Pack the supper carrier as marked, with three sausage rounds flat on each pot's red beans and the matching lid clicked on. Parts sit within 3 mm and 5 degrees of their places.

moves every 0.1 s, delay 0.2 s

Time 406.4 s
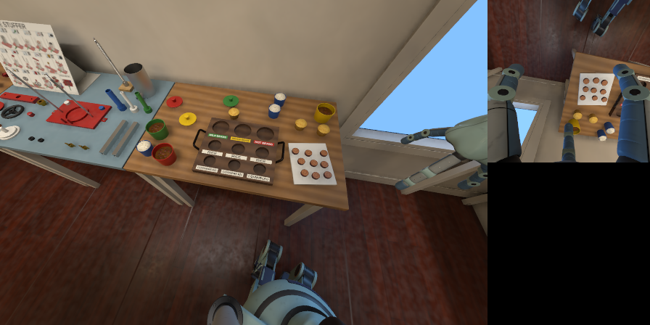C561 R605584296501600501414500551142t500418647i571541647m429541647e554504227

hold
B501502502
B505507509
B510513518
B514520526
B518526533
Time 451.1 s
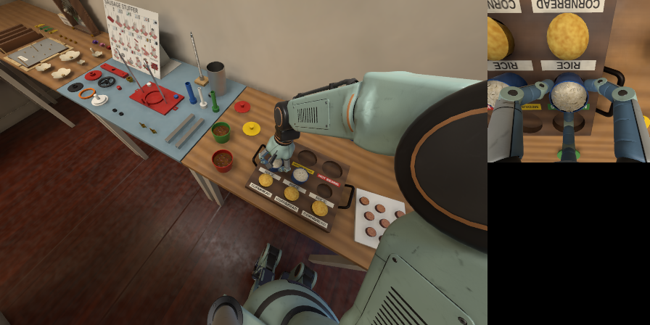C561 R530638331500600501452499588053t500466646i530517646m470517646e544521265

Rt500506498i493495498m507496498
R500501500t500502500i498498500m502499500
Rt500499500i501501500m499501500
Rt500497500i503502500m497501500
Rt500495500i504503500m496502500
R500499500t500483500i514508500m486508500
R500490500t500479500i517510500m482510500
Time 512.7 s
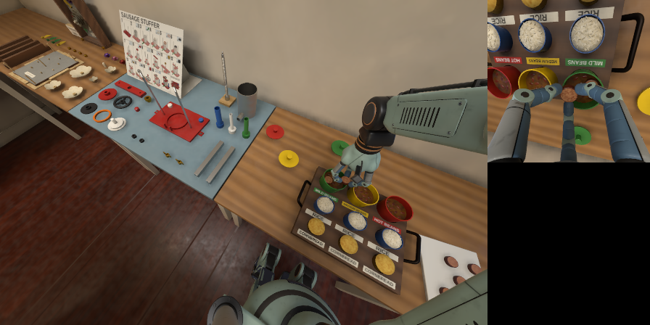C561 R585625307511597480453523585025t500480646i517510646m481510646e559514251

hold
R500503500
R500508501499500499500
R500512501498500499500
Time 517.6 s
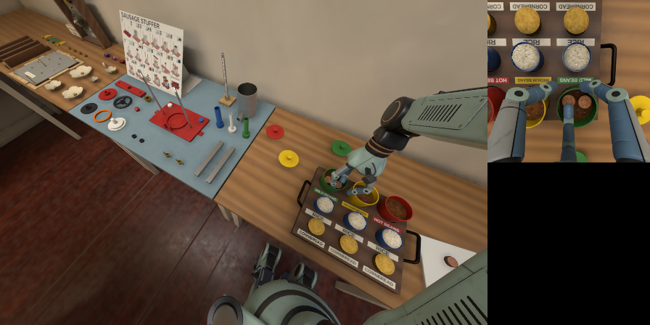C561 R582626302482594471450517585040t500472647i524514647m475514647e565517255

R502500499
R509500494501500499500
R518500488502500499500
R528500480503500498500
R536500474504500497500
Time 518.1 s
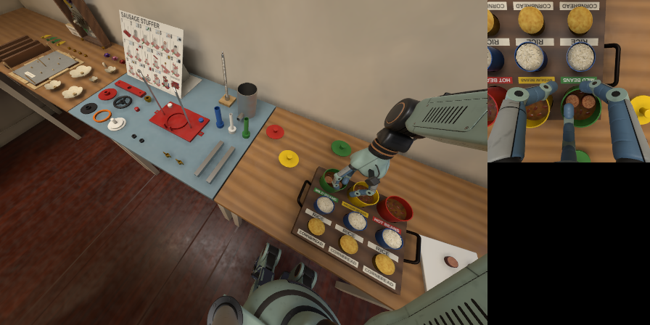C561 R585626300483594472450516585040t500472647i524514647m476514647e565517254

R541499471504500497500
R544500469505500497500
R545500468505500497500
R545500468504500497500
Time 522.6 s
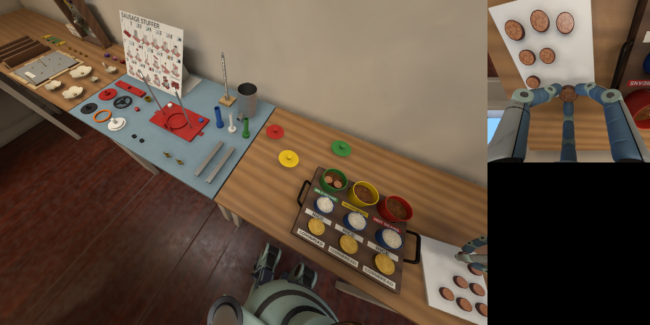C561 R657630250502600501451499587025t500479646i517510646m482510646e589518233

R462494533503500499500
R461498534503500499500
R462500534503500499500
R462500534503500499500
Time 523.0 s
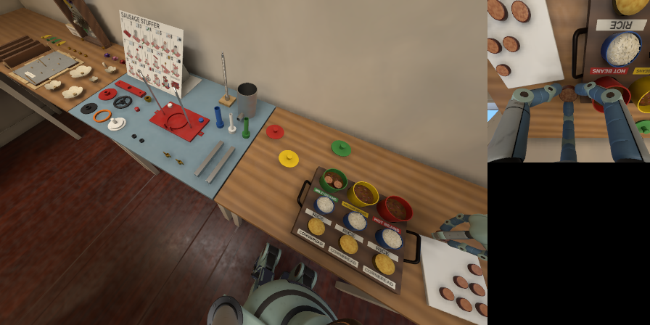C561 R641625264504600506451497587025t500479646i517510646m482510646e575511233

R461500534503500499500
R461500534503500499500
R461500534503500499500
R462500534503500499500
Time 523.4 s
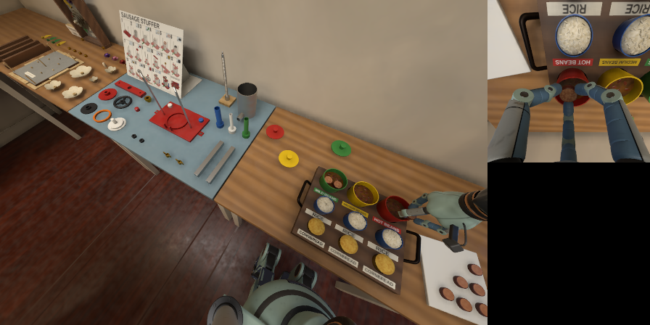C561 R624625280506599510451495587025t500479646i517510646m482510646e566508234

R461500534503500499500
R462500534504500499500
R463500533504500499500
R462500534503500499500
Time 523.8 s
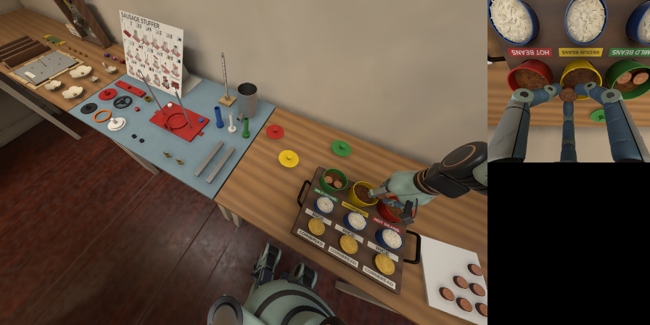C561 R607625295509599513451493587025t500479646i517510646m482510646e561507234

R463500533503500499500
R468500529503500499500
R475500522502500499500
R483500515
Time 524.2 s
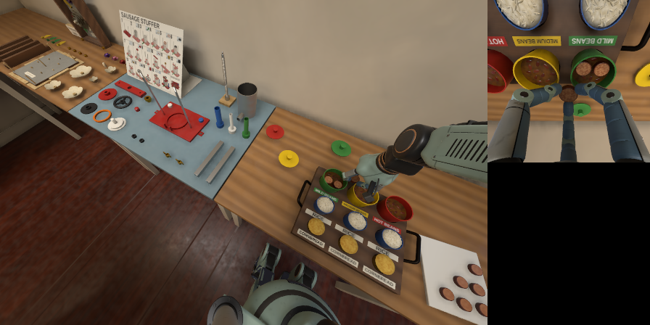C561 R591624309511598518451490587025t500479646i517510646m482510646e558507237

R490500509501500500500
hold
hold
hold
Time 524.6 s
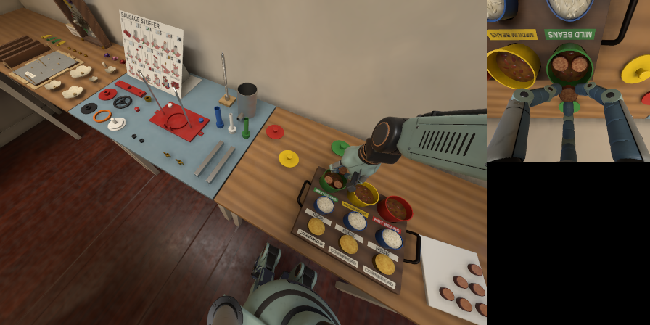C561 R585624315512597519451489587025t500479646i517510646m482510646e557508239

R499506500501499501500
R499512500
R500514500i494496498
R500515500
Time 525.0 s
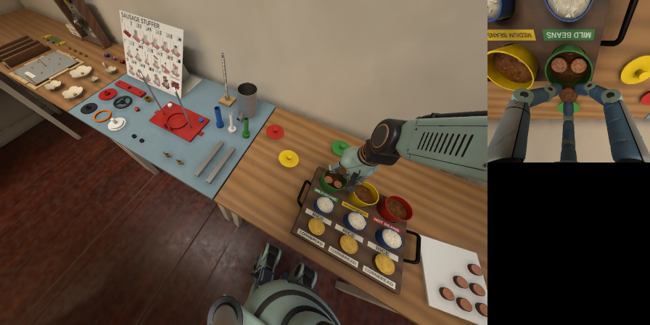C561 R585626315511597520450488586025t500479646i517510646m482510646e557508240

R500511500
R500507500
R500503500
R500501500
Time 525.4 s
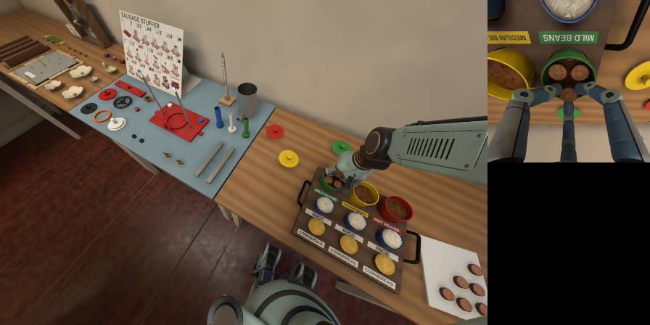C561 R585632315511597520450488586025t500479646i517509646m482510646e558510243

hold
hold
Rt500503499i497498499m504498499
Rt500501500i499500500m500500501
Rt500498500i502501500m498501500
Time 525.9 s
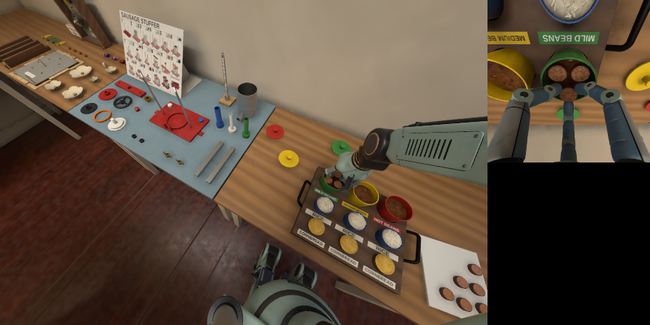C561 R585632315511597520450488586025t500479646i518509646m482510646e558510244

Rt500496500i504502500m496502500
Rt500494499i506504499m495503499
Rt500495500
hold
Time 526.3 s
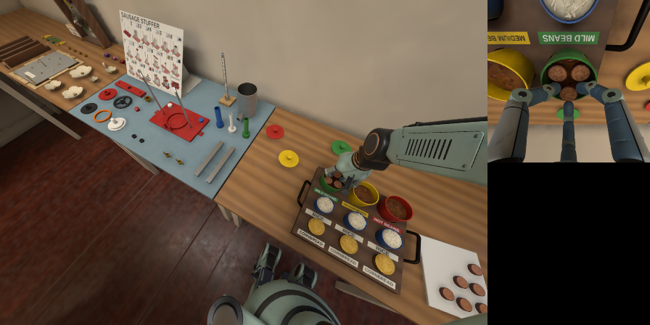C561 R585632315511597520450488586031t500476646i520511647m479512646e558510244

hold
R500498500m500500501
R500493500i500500501
R500489500
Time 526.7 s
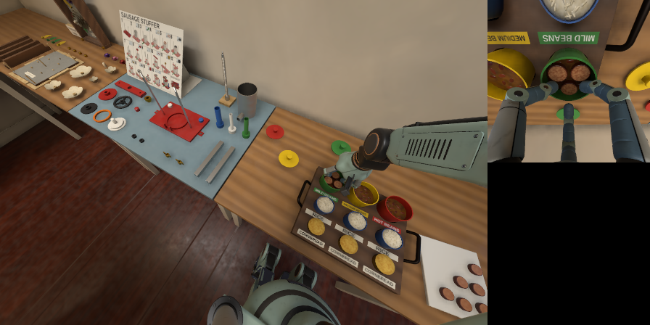C561 R585632315511597520450488586040t500472646i524514646m476514646e558510244

R500487500
R500490500
R500495500
hold
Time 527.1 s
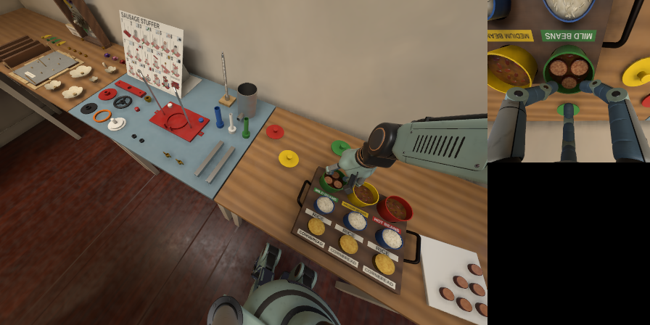C561 R585627315511597520450488586040t500472646i524514647m476514647e557509241

R500500500
hold
R499500502500500503500
R498501506502499508500
R497502510504498513500
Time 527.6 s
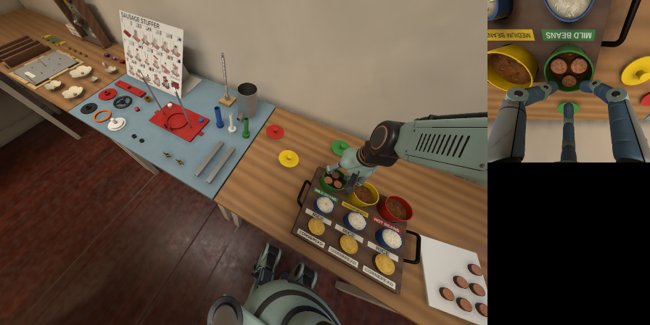C561 R585627315511597520450488586040t500472646i524514647m476514647e557509240

R497503512506498515500
R498506512506499514500
R498510510505499511500
R498511506503499507500
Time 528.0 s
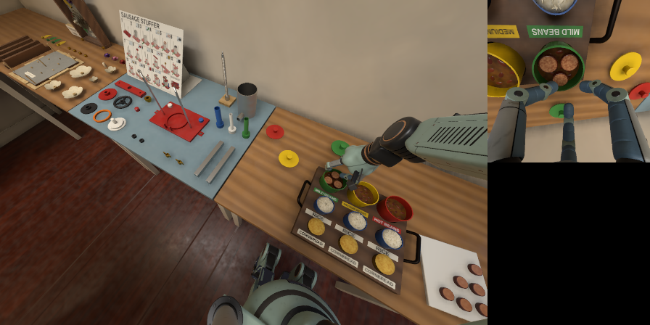C561 R583627319495597525452475584040t500472646i524514647m476514647e560510243

R499508502
R500505499
R499502497
R499501497t500498501
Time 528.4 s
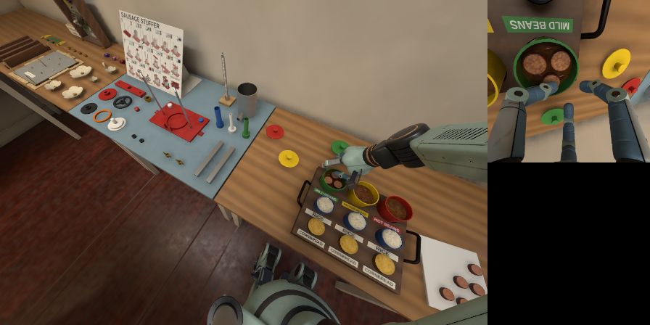C561 R582631322484594530454466582039t500473646i524514647m476514647e564513247

hold
hold
Rt500497502
R500498500t500496502
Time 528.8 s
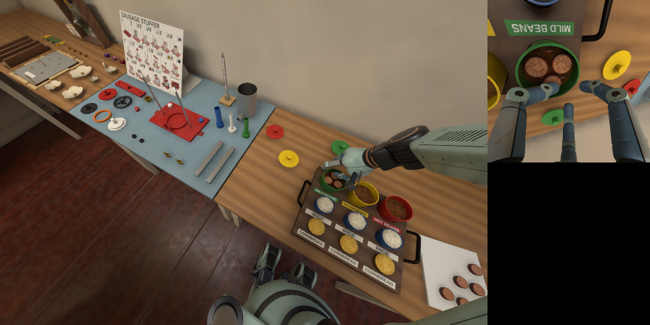C561 R582632321484594530454466582038t500474646i524514647m476514647e564513247

R500491500
R500487500t500497501
R500487500t500500499
R500491500t500501499
R500495500
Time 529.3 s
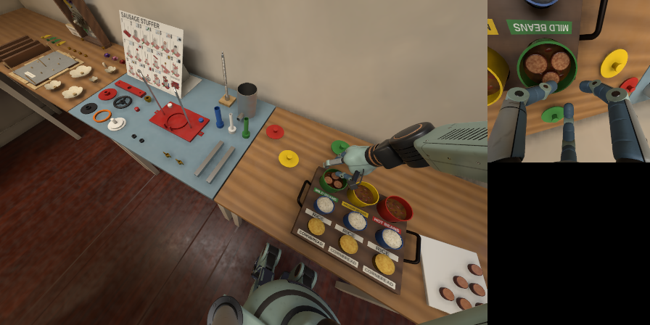C561 R582628321484594530454466582041t500470648i524514647m476514647e563511245

Rt500501500
hold
hold
R505500492499501500500
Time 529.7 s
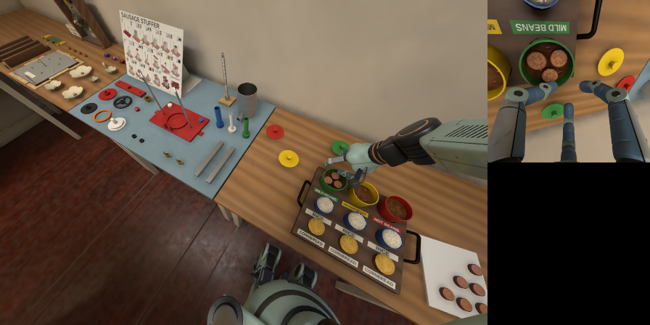C561 R582626321484594530454466582040t500472647i524514647m476514647e562511244

R511500483498502500500
R519500472497503499500
R524500465497504499500
R527500461496504499500
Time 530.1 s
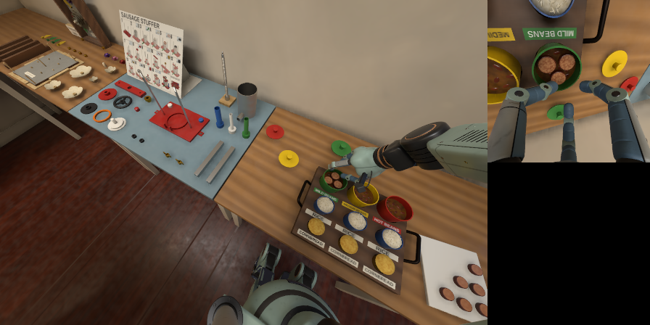C561 R585626316484595528456468584040t500472647i524514647m476514647e562510242

R528500459495504498500
R529500458495504498500
R529500458495504498500
R529500458495505498500
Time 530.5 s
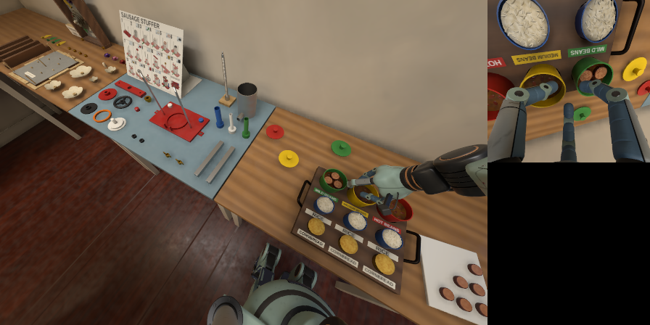C561 R597626298488596524460473588040t500472647i524514647m476514647e562508236

R529500458495505498500
R529500457495504498500
R529500458495504498500
R530501458495505498500
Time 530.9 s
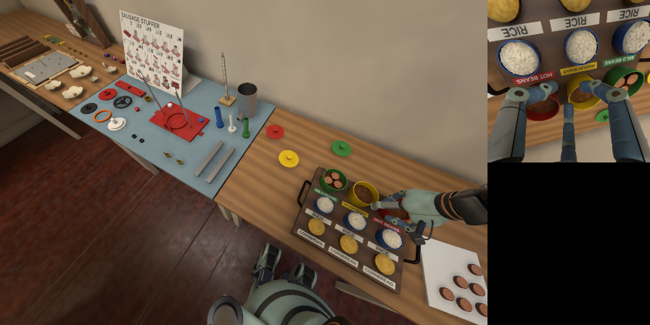C561 R610626280491598518466480592040t500472647i524514647m476514647e562507232

R530501458495505498500
R529501459495504498500
R530501458495504498500
R530502458495505498500
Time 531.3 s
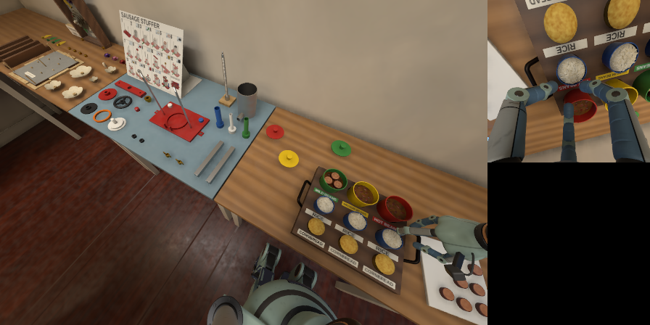C561 R622626261495599513472486595040t500472647i524514647m476514647e565507229

R530502458494505498500
R530503458494505498500
R529506458495504499500
R526509463496503499500
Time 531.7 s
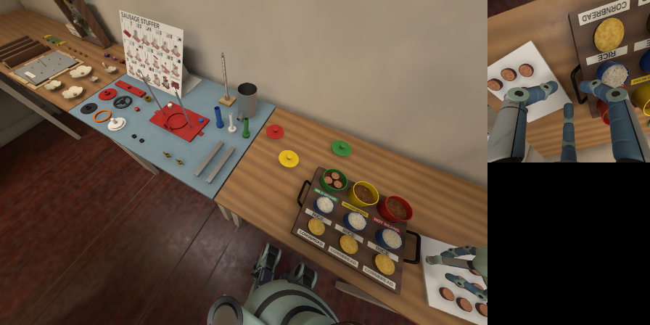C561 R635627242497600506478493597040t500472647i524514647m476514647e570508228

R521510470496503498500
R514511481497503498500
R507511490
R503507496
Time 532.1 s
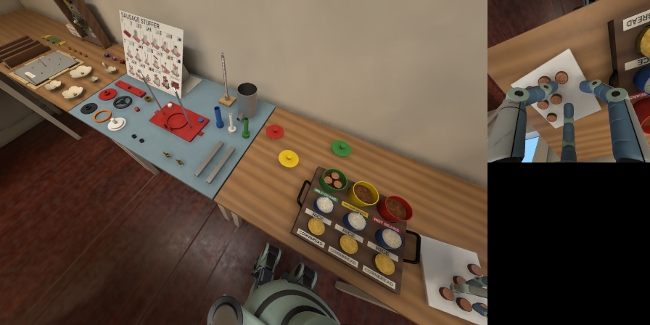C561 R645630228499600501483499599040t500472647i524514647m476514647e579511226

hold
hold
R501509500
R501519499499500499500
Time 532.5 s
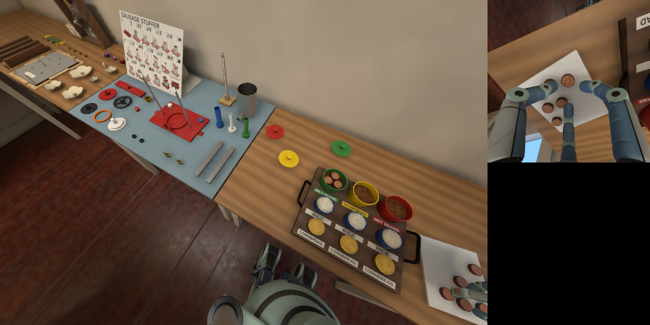C561 R646633226499600500484500599040t500472647i524514647m476514647e582512225

R501524499
R500524500
R499520500
R500513500
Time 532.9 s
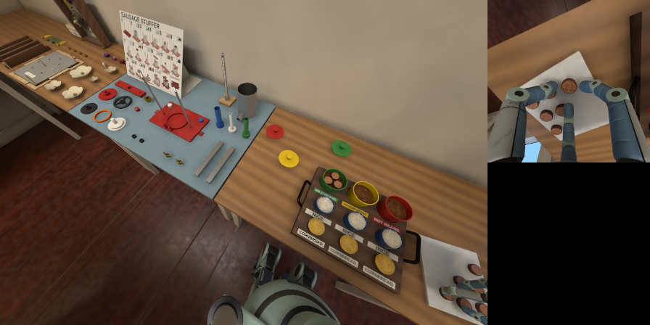C561 R647641226500600499484501599040t500472647i524514647m476514647e586514226

R500506500
hold
Rm499501500
hold
Rt500506500i495498500m504498500
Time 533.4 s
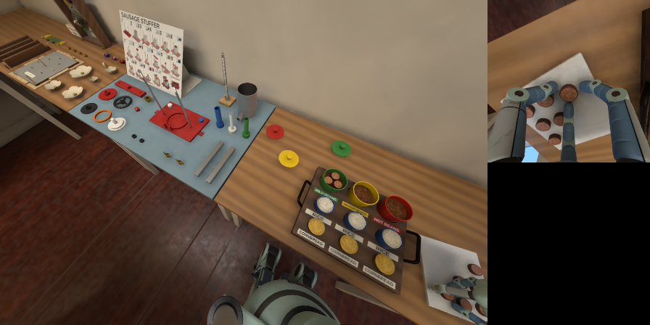C561 R647645226500600500484500599039t500472647i524514647m476513647e590517227

hold
R500500500t500506500i495497500
Rt500505500i495497500m504498500
Rm504498500
Rt500503499i497498499m503498499
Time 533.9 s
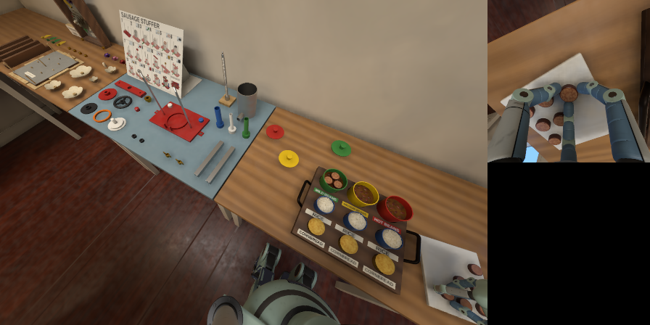C561 R646645226500600500484500599029t500478647i520511647m480512647e590517227

Rt500506497i493496496m507496496
Ri492495496m508495496
R500498500t500506497
R500489500m507496497
R499479501
R495469507500499501500
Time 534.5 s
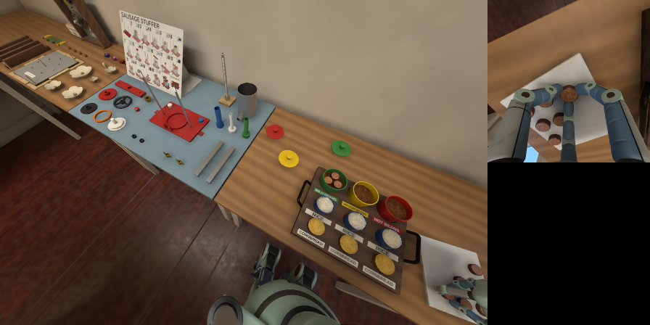C561 R646645226500600500484501599025t500480646i518510646m481510646e590517227

R491463516500497503500
R484466527501496504500
R477474537501495505500
R474486542501494506500
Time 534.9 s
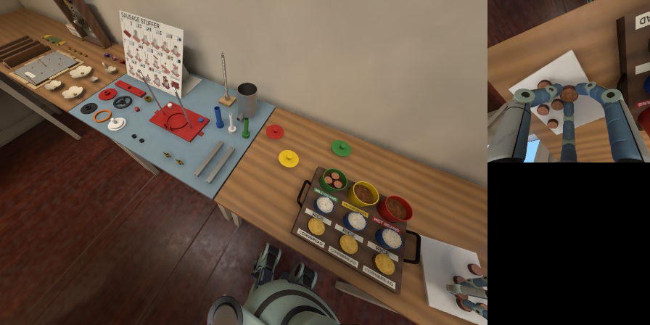C561 R644633229499600500482500598025t500481646i518510646m481510646e581512226

R473494544502494507500
R472498545502494507500
R472500545502494506500
R471501546502493507500
